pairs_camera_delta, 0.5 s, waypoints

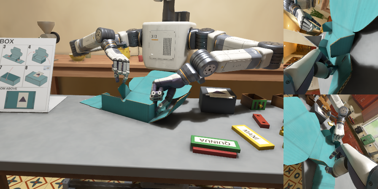R -92 -65 830, -4 99 10, 71 10 -70, 16, tips 15 25 124, 15 69 125, 6 44 75, -10 41 66, -21 39 59. L 51 51 672, -38 92 -10, 81 28 -52, 0, tips 14 -43 122, 16 -54 126, 6 -45 62, -10 -43 56, -22 -41 51. Base. Camera 287, 1 -95 -31

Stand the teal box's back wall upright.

R: position x=+2 y=+34 z=+8 rotation rx=+0.0 ry=+0.5 rz=+0.1 grip=-1 thumb thumb_x=+0 thumb_y=-1 thumb_z=+0 index index_x=-1 index_y=+0 index_z=+0 middle middle_x=+0 middle_y=+0 middle_z=+0 ring ring_x=-1 ring_y=+0 ring_z=+0 little little_x=+0 little_y=+0 little_z=+0 | L: position x=+0 y=+15 z=+4 rotation rx=+1.1 ry=+0.6 rz=-1.1 grip=+1 thumb thumb_x=+5 thumb_y=-29 thumb_z=-15 index index_x=+8 index_y=+36 index_z=-21 middle middle_x=+0 middle_y=+0 middle_z=+0 ring ring_x=+0 ring_y=+0 ring_z=+0 little little_x=+1 little_y=+1 little_z=+0 | base forward=+0 left=+0 turn_left=+0.0
